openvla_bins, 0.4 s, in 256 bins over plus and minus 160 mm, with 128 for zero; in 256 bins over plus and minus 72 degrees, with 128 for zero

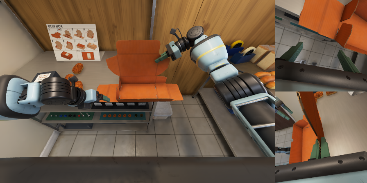R 115 -186 544, -80 39 45, 0 -75 66, 3. L -206 55 480, 20 26 94, 96 -24 -14, 100. Base. Head 0 50. Camera 1315, 0 -64 -77

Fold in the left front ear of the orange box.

128 128 128 128 128 128 0 113 149 146 120 133 61 231 128 128 128 128 128
